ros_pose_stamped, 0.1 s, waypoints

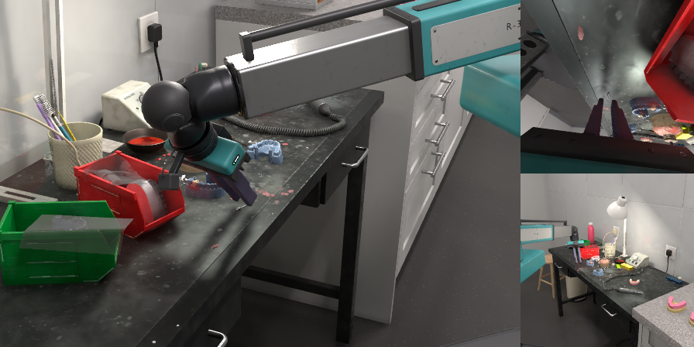R 204 596 26, 32 -56 -77, 87 50 0, 18. Camera -851 1007 587, 84 -35 -42, -38 -93 2
pose: {position: {x: 0.2043, y: 0.5959, z: 0.0260}, orientation: {x: 0.472, y: 0.812, z: -0.173, w: 0.296}}
gripper: {position: 0.0182}

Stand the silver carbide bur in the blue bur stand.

pose: {position: {x: 0.2036, y: 0.5948, z: 0.0191}, orientation: {x: 0.473, y: 0.813, z: -0.172, w: 0.293}}
